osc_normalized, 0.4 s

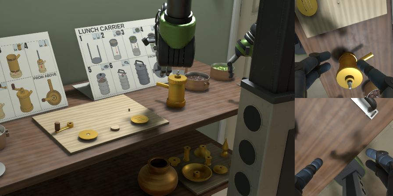R 474 -341 105, -1 0 -100, -56 -83 0, 79, tips 0 -49 146, 12 48 147, -12 48 146. L 520 14 161, -1 0 -100, 98 -19 -1, 48, tips 0 33 146, 12 -32 147, -12 -32 146. Base. Camera -805 758 700, 81 -42 -40, -45 -89 4

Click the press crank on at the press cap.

[0.000, 0.000, 0.000, 0.000, 0.000, 0.000, -0.26, 0.000, 0.000, 0.000, 0.000, 0.000, 0.000, 0.000, 0.000, 0.000, -0.048, 0.424, -0.086, 0.009, -0.011, 0.287, 0.24, 0.000, 0.000, 0.000, 0.000, 0.000, 0.000, 0.000, 0.000, 0.000, 0.000, 0.000, 0.000]
